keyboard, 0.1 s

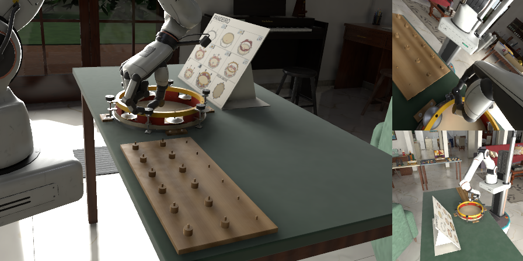R -115 371 1001, 0 100 -1, -75 -1 -66, 4, tips 19 48 153, 26 84 155, 9 64 89, -15 61 79, -31 60 72. Base. Camera 426, 2 38 92, 100 -6 0

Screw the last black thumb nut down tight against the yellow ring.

> x4
